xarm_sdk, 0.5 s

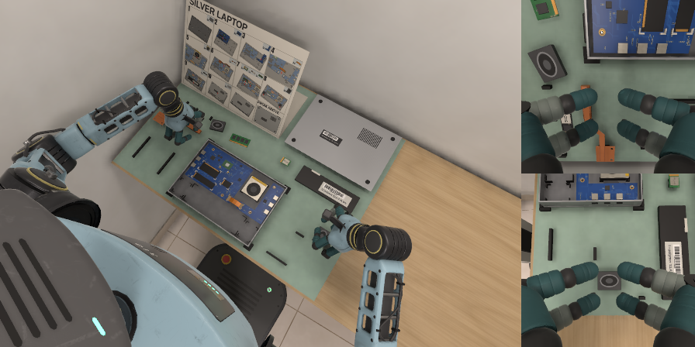R 366 -157 116, 0 50 -86, 100 0 0, 16, tips 19 -16 109, 19 16 109, -19 16 109, -19 -16 109. L 410 342 68, 0 -7 -100, -100 1 0, 17, tips 19 16 109, 19 -17 109, -19 -18 109, -19 17 109. Base. Camera 191 -127 916, 25 22 -94, 55 -83 -5
right.set_servo_cartesian([365.5, -156.9, 115.8, -179.7, -30.2, 89.8])
right.set_gripper_position(121)
right.move_thumb(18.6, -16.1, 109.2)
right.move_index(18.6, 16.0, 109.0)
right.move_middle(-18.6, 15.9, 109.3)
right.move_ring(-18.6, -15.8, 109.3)
left.set_servo_cartesian([409.8, 342.1, 68.3, 180.0, -3.9, -90.3])
left.set_gripper_position(132)
left.move_thumb(18.6, 16.3, 109.2)
left.move_index(18.6, -17.2, 109.1)
left.move_middle(-18.6, -17.7, 109.3)
left.move_ring(-18.6, 17.1, 109.1)
base.move(0.0, 0.0, 0.0)

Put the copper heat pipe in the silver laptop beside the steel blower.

right.set_gripper_position(119)
right.move_thumb(18.5, -16.1, 109.2)
right.move_index(18.6, 16.1, 108.9)
right.move_middle(-18.6, 16.1, 109.4)
right.move_ring(-18.6, -16.0, 109.4)
left.set_servo_cartesian([421.2, 457.6, 50.1, 180.2, -0.5, -90.3])
left.set_gripper_position(101)
left.move_thumb(18.6, 14.6, 109.2)
left.move_index(18.6, -14.9, 109.2)
left.move_middle(-18.6, -15.2, 109.3)
left.move_ring(-18.6, 14.8, 109.2)
base.move(-0.1, 0.2, 0.0)
